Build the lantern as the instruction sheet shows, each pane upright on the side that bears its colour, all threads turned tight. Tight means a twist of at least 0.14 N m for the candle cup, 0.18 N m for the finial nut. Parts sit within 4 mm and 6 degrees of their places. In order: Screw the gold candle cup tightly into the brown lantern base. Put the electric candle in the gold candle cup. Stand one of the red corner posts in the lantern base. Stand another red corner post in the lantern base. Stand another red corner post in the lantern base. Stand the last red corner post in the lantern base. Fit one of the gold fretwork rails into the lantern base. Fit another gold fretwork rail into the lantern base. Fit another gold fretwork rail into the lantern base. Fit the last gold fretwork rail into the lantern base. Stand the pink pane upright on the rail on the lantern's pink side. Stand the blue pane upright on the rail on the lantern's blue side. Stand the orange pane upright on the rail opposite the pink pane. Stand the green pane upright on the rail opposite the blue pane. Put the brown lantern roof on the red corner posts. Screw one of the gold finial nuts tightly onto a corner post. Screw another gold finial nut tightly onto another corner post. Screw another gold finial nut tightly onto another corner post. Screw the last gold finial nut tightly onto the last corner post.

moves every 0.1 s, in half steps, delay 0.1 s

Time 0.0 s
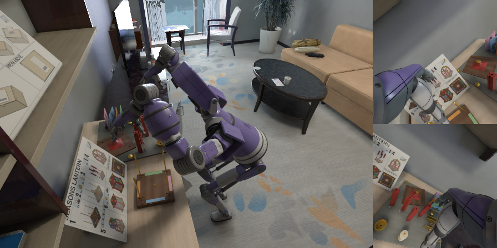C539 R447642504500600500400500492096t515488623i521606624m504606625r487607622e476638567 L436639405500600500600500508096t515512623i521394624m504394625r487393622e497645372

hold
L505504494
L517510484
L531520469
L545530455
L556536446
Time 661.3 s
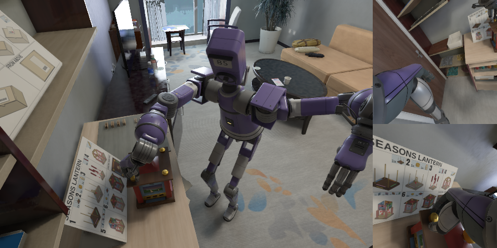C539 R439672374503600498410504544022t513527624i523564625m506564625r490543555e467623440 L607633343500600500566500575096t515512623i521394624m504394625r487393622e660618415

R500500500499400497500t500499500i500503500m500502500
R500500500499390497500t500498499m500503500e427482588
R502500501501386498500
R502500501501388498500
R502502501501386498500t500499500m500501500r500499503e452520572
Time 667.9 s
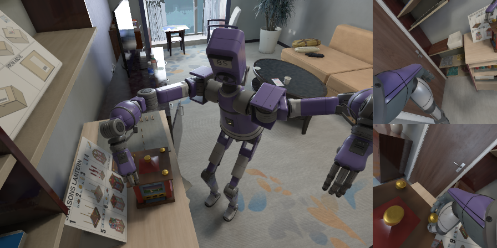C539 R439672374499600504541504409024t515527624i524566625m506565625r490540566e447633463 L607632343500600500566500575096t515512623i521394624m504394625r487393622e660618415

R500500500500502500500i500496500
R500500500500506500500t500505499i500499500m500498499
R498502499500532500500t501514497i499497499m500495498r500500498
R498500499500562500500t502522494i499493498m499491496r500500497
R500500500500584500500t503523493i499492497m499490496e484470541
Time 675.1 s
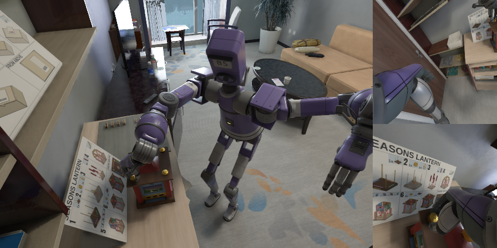C539 R439672375503600498417504556020t513528624i523563625m506561625r490543555e473625436 L607632343500600500566500575096t515512623i521394624m504394625r487393622e660618415

R499500497501440498500t500499500i500502500m500502500
R500500500499416497500t500498500i500503500m500502500
R500500500499400497500t501497500i500504500m500506500r500499502
R502500501500392500500t501497500i500504500r500499505e427488587
R503500499500388500500t502498500r500499505
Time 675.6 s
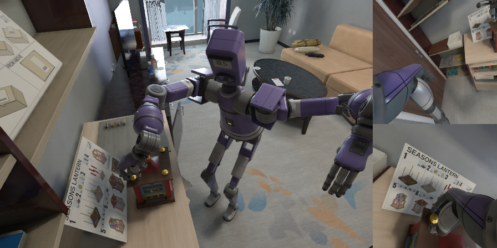C539 R438672374504600501400504492028t513524624i523567625m506567625r490542556e455621454 L607632343500600500566500575096t515512623i521394624m504394625r487393622e660618415

R503502499499388497500t501500500i501502500r500499505e446506576
R503504499499388497500t501501500r500499505
R503500499501388498500r500499505
R501500498500392500500
R500502500498394499500e486536515
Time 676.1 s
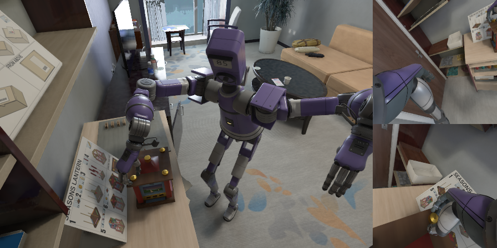C539 R439672374502600505454505412031t515524624i524570625m506569625r490540565e445626469 L607632343500600500566501575096t515512623i521394624m504394625r487393622e660618415

R500502500499398497500r500500501
R500500500501404498500
R501502498500412500500
R503500499498438499500
R502502501498472499500
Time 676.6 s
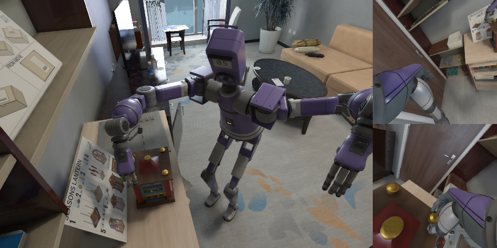C539 R439672374499600504535504406031t515524624i524570625m506569625r490540566e447633463 L607632343500600500566500575096t515512623i521394624m504394625r487393622e660618415

R499500502
hold
hold
Rt500501500m500499500
R500500500501502503500t500505500i500496500m500495500
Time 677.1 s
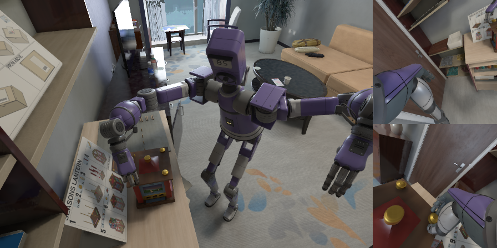C539 R439672374499600504541504409031t515524624i524570625m506569625r490540566e447634463 L607632343500600500566500575096t515512623i521394624m504394625r487393622e660618415

hold
R500500500500502500500t500505500i500496500m500495500
Rt500499500i500496500m500496500
R500500500500506500500t500504499i500499500m500499499
R500500500500532500500t501513497i499496499m500495498r500500498e487488525
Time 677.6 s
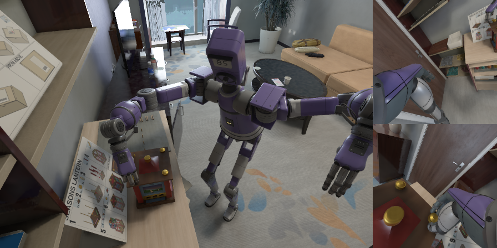C539 R439672374498600504539504408022t515527624i524564625m506564625r490540566e447633463 L607632343500600500566500575096t515512623i521394624m504394625r487393622e660618415

R498500499500562500500t502518495i499495498m500494497r500500497
R497500501500584500500i499494498
R500500500500596500500t504519494i499492497m500493497r500500497
R501500498500600500500t504520493i498490497m500492497r500500497e504456504
R501500498500606500500
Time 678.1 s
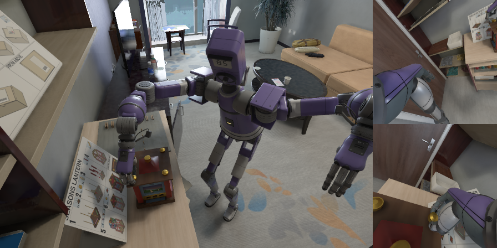C539 R439672374501600505467505406018t513530624i524564625m506562624r490541562e444626470 L607632343500600500566500575096t515512623i521394624m504394625r487393622e660618415

R501500498500608500500r500500497
R499500497500612500500t505520493e537472445
R498500499500612500500
R498500499500614500500i499491497r500501497
R498500499500612500500e564502413
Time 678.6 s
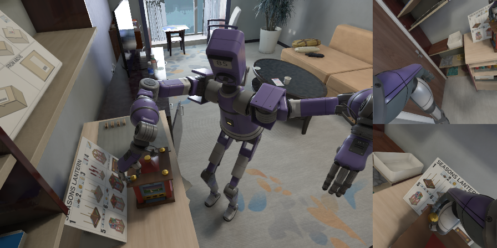C539 R439672374505600501403505476018t513530624i523563625m506561624r490541558e453620456 L607632343500600500566500575096t515512623i521394624m504394625r487393622e660618415

R498498499502612501500
R498498499502600501500t506521493m499494498r500501499
R498498499502584501500
R497498501500560500500
R497500501500530500500
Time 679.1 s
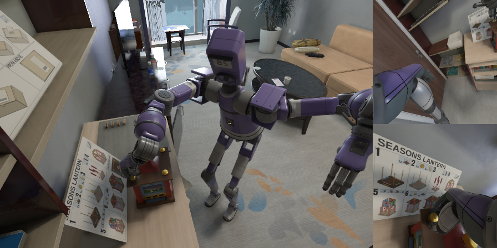C539 R439672374503600497415504553018t512530624i523563624m505562625r490542556e472625437 L607632343500600500566500575096t515512623i521394624m504394625r487393622e660618415

R497500501501510498500
hold
Rt508520493i499492498r499501500
hold
Rt504512497i499496499m500497499
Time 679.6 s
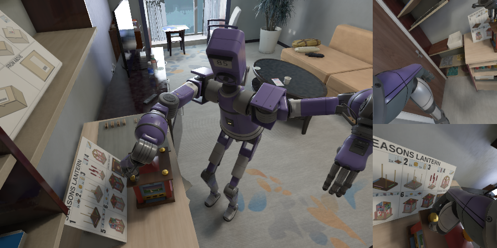C539 R439672374504600498417504556018t514530624i524563625m505561624r489543556e474626435 L607632343500600500566500575096t515512623i521394624m504394625r487393622e660618415

Rt499501500i500499500m500499500r501499500
R496500500500486500500t499499500i500501500m500501500
R498500499500460500500t500499500m500502500
R498500499499432497500t501499500i500502500m500503500
R500500500500410496500t500499500i500503500m500503500
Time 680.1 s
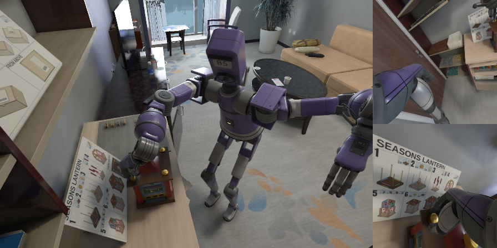C539 R438672374503600498406504533023t513526624i524564625m505564625r490542556e465623442 L607632343500600500566500575096t515512623i521394624m504394625r487393622e660618415

R502500501501396498500t500498500m500503500e421478586
R502500501501390498500t499498499
R502500501501388498500
R500500500501388498500t501499500i500501500m500502500r500499504e449514575
R500500500499390497500i500502500m501502500r500499505
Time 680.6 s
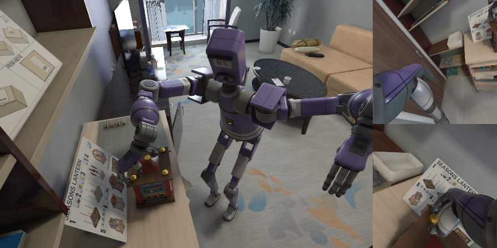C539 R439672374503600503420504440029t513523624i524567625m505567625r490542557e448622463 L607632343500600500566500575096t515512623i521394624m504394625r487393622e660618415

R503500499499390497500m501502500r500499505e470524552
R502500501499390497500t501501500m501502500r500499506
R500500500498394499500i500501500
R498500499498400499500t501500500r500500504
R501500498498408499500
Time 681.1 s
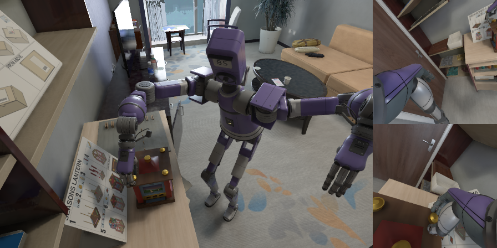C539 R439672374500600505503505400031t514524624i524569625m506570625r491540565e444630469 L607632343500600500566500575096t515512623i521394624m504394625r487393622e660618415

R503500499498418499500
R502502501500448500500
R500500500500480500500
hold
R500500500
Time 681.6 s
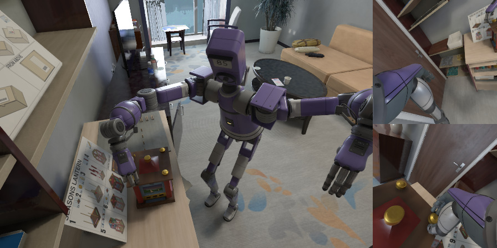C539 R439672374499600504541504409031t515524624i524569625m506570625r490541566e447634463 L607632343500600500566500575096t515512623i521394624m504394625r487393622e660618415

Rt500502500m500498500
Rt500505500i500497500m500496500
Rm500496500
Rt500504500i500497500m500496500
R500500500500502500500t500499500i500497500m500496500
Ri500497500m500496500
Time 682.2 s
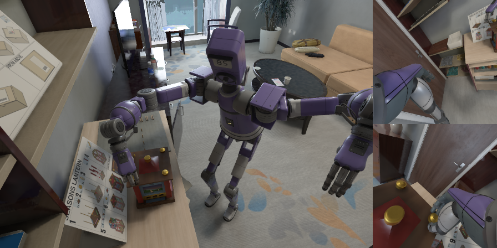C539 R439672374499600504541504409023t515527624i524566625m506565625r490541566e447634463 L607632343500600500566500575096t515512623i521394624m504394625r487393622e660618415

R500500500500506500500i500497500m500501500
R498500499500530500500t501502500i500501501m500499500e489488521
R497500501502558501500t501509498i500499499m500497498r500500499
R497500501500582500500t501513497i499497499m500494498r500500497
R500500500500596500500t501514496i499494498m500494498
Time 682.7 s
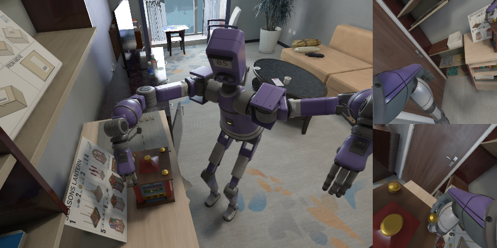C539 R439672374499600505513505401020t514529624i524565625m506563625r490541565e444630469 L607632343500600500566500575096t515512623i521394624m504394625r487393622e660618415

R500500500500600500500t503514496i499493498m500493498r500500497e503458508
R500500500500606500500t503516495i499492498m499492497r500500497
R500500500498608499500t504519494i499491497m499491496
R498500499498610499500r499500497e532472445
R498500499500612500500t504521493i498490497m500491496r499500497
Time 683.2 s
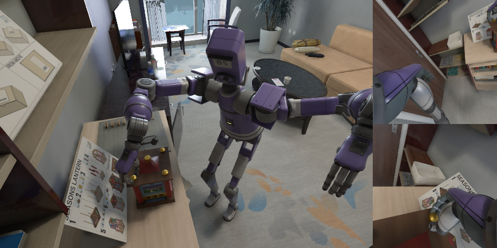C539 R439672375504600503428504430018t514530624i524563625m506562624r490541561e448621464 L607632343500600500566500575096t515512623i521394624m504394625r487393622e660618415

R498498499502612501500m500492497
R498498499502612501500r500501497e564498413
R498498499500614500500
R498498499500604500500
R498498499500584500500i499492498r500502499
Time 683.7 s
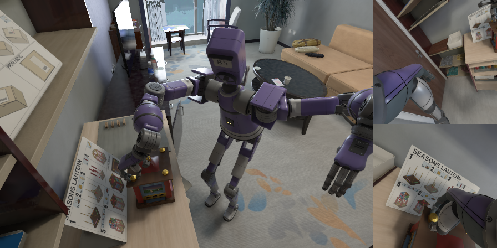C539 R439672374504600498403505522018t513529624i523562624m506561624r490542556e464622443 L607632343500600500566500575096t515512623i521394624m504394625r487393622e660618415

R497498501500562500500
R499500502501534498500
Rt507520494i499493498m500493497
Rt506519494
R497500501500500500500t506518495i499494498
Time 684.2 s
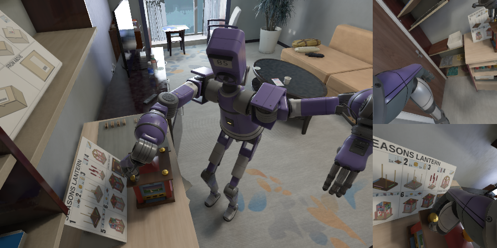C539 R439672375504600497417505556018t513529624i523562625m506561624r490543556e474626435 L607632343500600500566500575096t515512623i521394624m504394625r487393622e660618415

Rm500494498
hold
Rt503511498i500496499m500496499
Rt501502500i500499500m500499500
R496500498501488498500t500499500i500501500m500501500
R498500499501462498500t500499499i500502500m500502499
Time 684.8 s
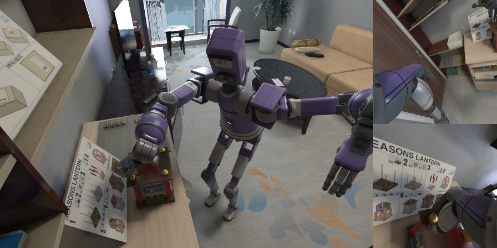C539 R439672374503600498415504553021t513527625i523563625m506562625r490543556e473625436 L607632343500600500566500575096t515512623i521394624m504394625r487393622e660618415

R498502499499436497500t501499499i500503500m500502499
R498500499499410497500t501498500i500503500m500502500e419476576
R500500500501390498500t501497500i500504500m500506500r500499503
R504500502501382498500i500504500m500506501r500497506e426492590
R503500499499382497500t501499500r500497506
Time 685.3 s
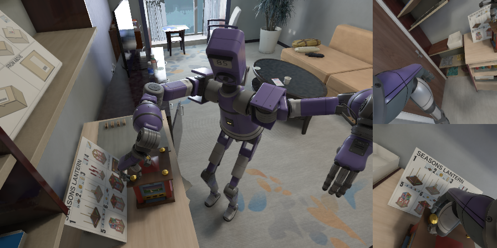C539 R438672374504600501404504474030t514523624i523568625m506568625r490542558e453621456 L607632343500600500566500575096t515512623i521394624m504394625r487393622e660618415

R503500499499394497500t501500500r500498506e452508572
R501500498500414500500t501501500r500500505
R501500498500448500500
R501500498499480497500r500500502
hold
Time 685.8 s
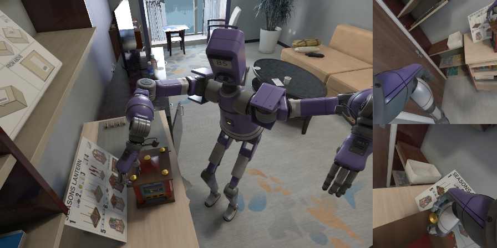C539 R439672374503600503437504422031t515524624i523569625m506570625r490540566e446623467 L607632343500600500566500575096t515512623i521394624m504394625r487393622e660618415

hold
hold
Rt500505500i500495500m500495500
Rt500510500i500491500
R500502500500502500500t500504500i500496500m500495500
Rt500498500i500496500m500495500
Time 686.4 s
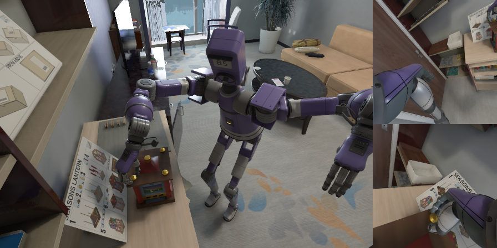C539 R439672374503600503436505423022t515527625i524563625m506565625r490540566e446623467 L607632343500600500566500575096t515512623i521394624m504394625r487393622e660618415

Rt500506498m500498499
R500500500500502500500t502519495i499492498m500493497r500500498
Rt503530490i498488496m499490495r500500497
R500500500500506500500t504532488i498486495m499488495
R498500499500522500500i498485494m499487494r500500497
R498500499500542500500r500500497
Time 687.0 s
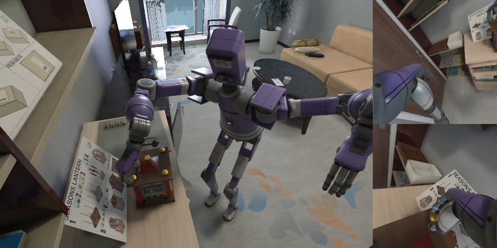C539 R439672374503600503433505426018t515530624i524562625m506563625r490540563e447623466 L607632343500600500566500575096t515512623i521394624m504394625r487393622e660618415

R498500499502558501500t503530488
R497500501502568501500t502529488i498487495r500501497e530484454
R497500501500574500500t502528489
R496500503500576500500
R498500504502574501500t502527490i497489496m500488495r500501497
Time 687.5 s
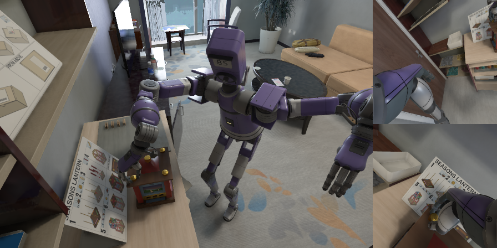C539 R439672374505600501403505474017t515530624i524560624m506563625r490541559e454621455 L607632342500600500566500575096t515512623i521394624m504394625r487393622e660618415

R498500504502574501500t502526490
R498500504500574500500t502525491i497490497
R500500504500572500500t503524491i498490497m499489495r500501499e560510438
R500500504502564501500
R500500504502554501500t504524492m499489496
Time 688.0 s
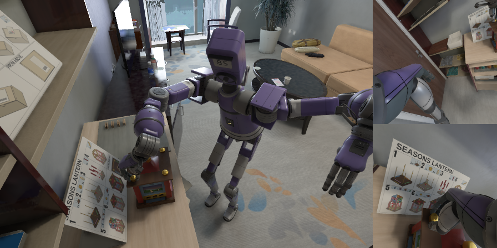C539 R439672374504600498408505539017t514530624i523561625m506564625r490543556e469624439 L607632342500600500566500575096t515512623i521394624m504394625r487393622e660618415

R500500504500532500500t504523493i498491497
R500500504500514500500
Rt506522492
R501500503t506522493i498492497m500490496
Rt506521493
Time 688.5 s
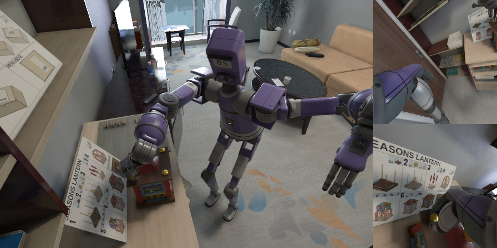C539 R439672374503600497418504557017t513529624i524561625m506563625r490543556e475626435 L607632342500600500566500575096t515512623i521394624m504394625r487393622e660618415

Rt504516495i499494498m500493497
Rt501505499i500498499m500497499
R499500502501492498500t500499500i500501500m500501500
R499500502501468498500t500499500
R500500500500440500500t500499500i499502500m500502500
R500500500498418499500t500498500i499502500m500503500e419470576
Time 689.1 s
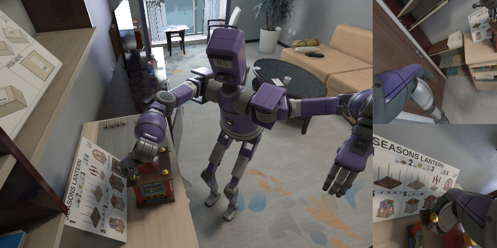C539 R439672374504600499407504538022t514526625i524563625m506564625r490543556e467624441 L607632342500600500566500575096t515512623i521394624m504394625r487393622e660618415

R501500498499406497500t500496499i500506500m500506500r500499502
R501500498501410498500i500506500m500504500r500499505
R501500498500424500500t501498500r500499505
R501500498498454499500r500499505
R500500500498482499500t501501500r500499505
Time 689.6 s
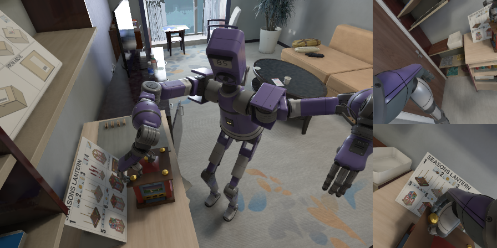C539 R439672374504600501404504471032t514523624i524569625m506569625r490542561e453621457 L607632343500600500566500575096t515512623i521394624m504394625r487393622e660618415

Rt501501500r500499505
R500500500
hold
hold
Rt500505500i500496500m501495500
R500500500500502500500t500510500i500490500m501490500
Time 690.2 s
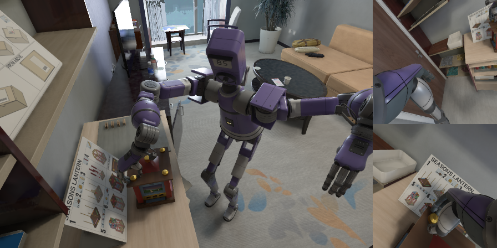C539 R439672374504600501405504469029t515524624i524569625m506569625r490541566e452621457 L607632343500600500566500575096t515512623i521394624m504394625r487393622e660618415

Rt501509498i500497499m500496499r500500499
R500500500500502500500t502521493i499492497m499492496r500500497
Rt504533486i498487495m499486493
R498500499500502500500t504535484i498485495m499484492r500500497
Rt504535484i497484495m499483492r500500497
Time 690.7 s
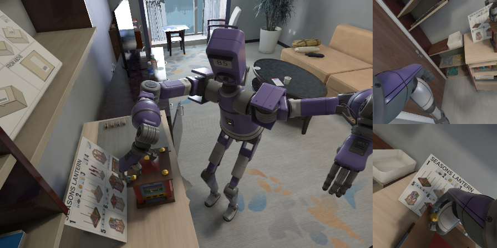C539 R439672374504600501405504471017t515531624i524562624m506564624r490541563e453621457 L607632343500600500566500575096t515512623i521394624m504394625r487393622e660618415

R496498498500506500500m499482492
R496498500500522500500r500500497
R496500500500540500500m501484493r500501497
R497500501500558500500e536498455
R496500503500568500500t507534485i498486495m501486494r500501497
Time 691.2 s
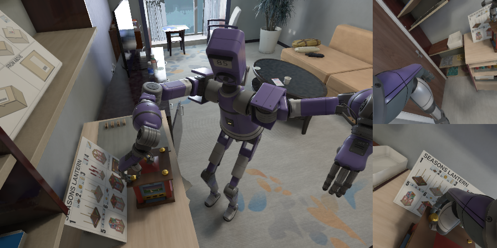C539 R439672374505600500400505496016t511531624i523561624m506563624r490541559e457621451 L607632343500600500566500575096t515512623i521394624m504394625r487393622e660618415

R498500504502572501500t509533486i498487496
R498500504502572501500t510531487i498489496m499486494r500501498
R498500504500564500500t511529488i497490496
R500500504500554500500t512528489i497491496m499487494r500501499
R499500506500532500500t513526490i497492497m500488495
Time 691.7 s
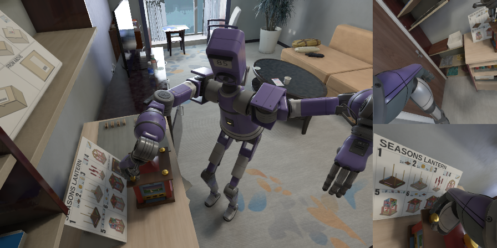C539 R439672374504600497414505551016t508531623i524561624m505563624r490543556e472625437 L607632342500600500566500575096t515512623i521394624m504394625r487393622e660618415

Rt514526490
R497500501i498489496
R498500499502502501500t513527489
hold
Rt513528489i498488496
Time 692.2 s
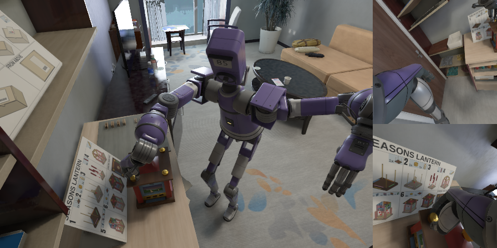C539 R439672374503600498417504556016t510531623i524562625m506562624r490543556e474626435 L607632343500600500566500575096t515512623i521394624m504394625r487393622e660618415

Rt510522493i498490497m500492497
Rt504508498i499497499m500497499
Rt500499500i500501500m500501500
Rt500499500i500502500
R498500499t501499500i500502500m500502500
Rt501499500i500503500m500503500
Rt502495500i500505500m500505500r500499502
Rt505495500r500499505
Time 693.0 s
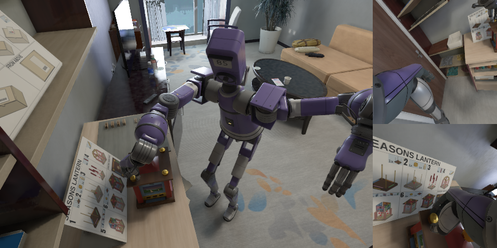C539 R439672374503600498417504556023t509527624i524566625m506565624r490543556e475626435 L607632343500600500566500575096t515512623i521394624m504394625r487393622e660618415

Rt506496501m500503501r500497506
Rt504499501i500501501m500502501r500498506
Rr500499505
Rr500500504
hold
